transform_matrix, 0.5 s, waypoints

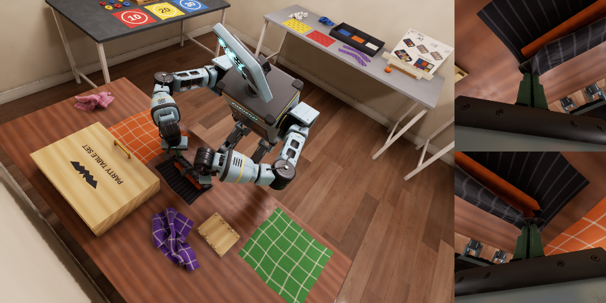R 537 -93 76, -25 -1 -97, 64 -75 -16, 2. L 545 98 76, -24 -1 -97, -71 -68 18, 2. Base. Camera 1048 412 1005, -58 -29 -76, -63 75 19
right matrix: 0.724 0.643 -0.248 0.537 0.663 -0.749 -0.005 -0.093 -0.189 -0.161 -0.969 0.076; gripper: 0.002
left matrix: 0.657 -0.715 -0.241 0.545 -0.738 -0.675 -0.007 0.098 -0.158 0.182 -0.971 0.076; gripper: 0.002
base: 0.000 0.000 0.000

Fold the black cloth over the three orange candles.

right matrix: 0.728 0.636 -0.255 0.570 0.655 -0.756 -0.014 -0.095 -0.202 -0.157 -0.967 0.057; gripper: 0.000
left matrix: 0.649 -0.719 -0.249 0.582 -0.743 -0.670 -0.002 0.099 -0.165 0.186 -0.969 0.057; gripper: 0.000
